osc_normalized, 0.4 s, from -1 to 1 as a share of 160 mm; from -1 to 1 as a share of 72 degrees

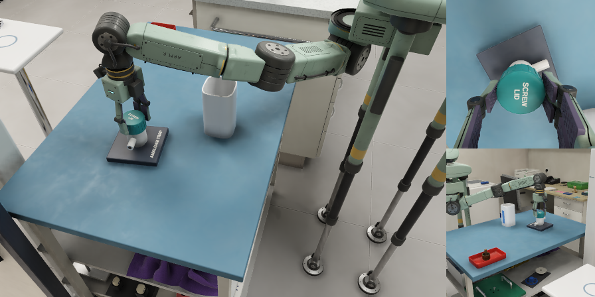R 675 477 99, -1 0 -100, -15 -99 0, 59. Base. Camera 183 1042 748, 27 -63 -73, -92 -39 0

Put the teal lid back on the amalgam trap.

[-0.004, 0.002, -0.003, 0.001, -0.005, -0.666, 0.17, 0.000, 0.000, 0.000]
